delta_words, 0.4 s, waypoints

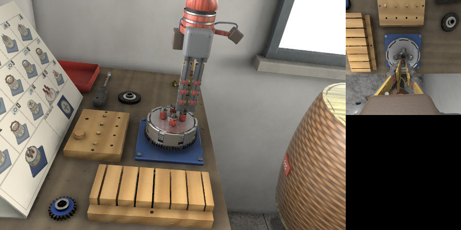R 67 312 543, 1 100 1, -5 -1 100, 14. Base. Camera 1256, 6 55 84, 99 -12 0

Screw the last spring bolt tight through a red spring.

R left 1 up 1 near 1 ccw 56 B500500500
